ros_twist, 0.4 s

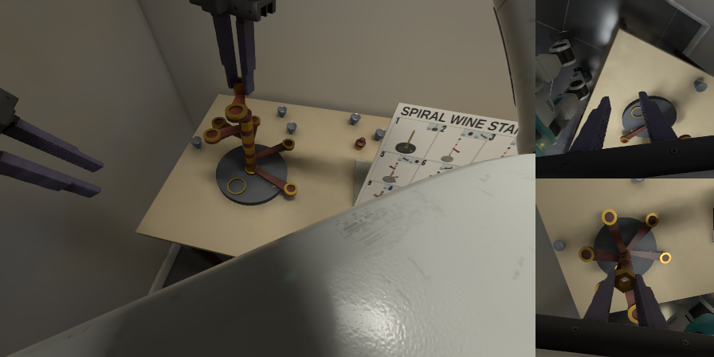R 495 -120 325, 0 0 -100, -84 -54 0, 30. L 430 193 259, -1 -29 -96, 100 -4 0, 47. Base. Head -23 57. Camera 134 -27 545, 50 -21 -84, -39 -92 0

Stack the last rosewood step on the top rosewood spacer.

right_twist: {linear: {x: -0.001, y: 0.001, z: -0.065}, angular: {x: 0.00, y: 0.00, z: 0.00}}
right_gripper: {position: 0.000}
left_twist: {linear: {x: 0.000, y: 0.000, z: 0.000}, angular: {x: 0.00, y: 0.00, z: 0.00}}
left_gripper: {position: 0.047}
cmd_vel: {linear: {x: 0.000, y: 0.000}, angular: {z: 0.000}}
head: {pan: 0.00, tilt: 0.00}
